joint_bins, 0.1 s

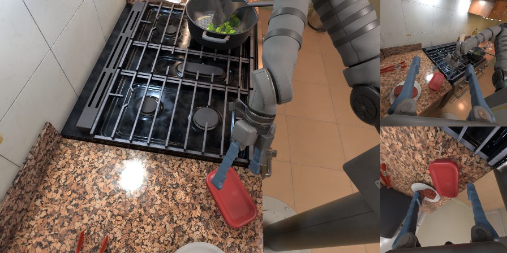R joints -14 118 12 140 118 -44 -35, 395 -232 120, 29 40 -87, -94 -8 -35, 124. L joints 78 32 -32 139 -122 83 13, 354 -35 407, 31 -90 -29, -94 -34 3, 124. Camera 619 -110 687, -24 -45 -86, -93 36 7

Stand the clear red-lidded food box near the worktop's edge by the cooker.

131 128 128 128 132 126 127 254 128 128 128 128 128 128 128 255
